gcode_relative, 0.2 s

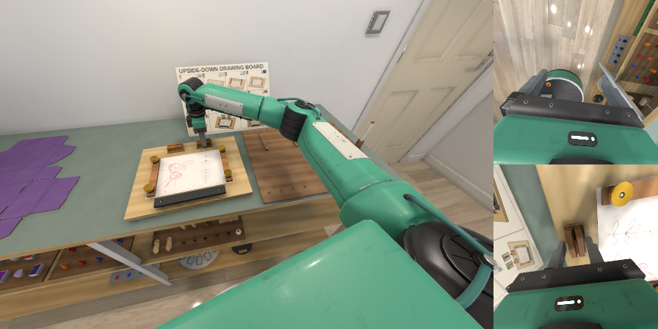R 726 -83 49, 0 0 -100, -99 14 0, 41. L 200 603 44, 0 -1 -100, 98 -19 0, 110. Base. Head -23 46. Camera 128 -30 485, 64 -28 -72, -39 -92 0

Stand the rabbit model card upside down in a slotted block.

T1 G91 G1 X-2.3 Y-15.2 Z21.0 A-0.2 B-1.0 C2.2 S80.9
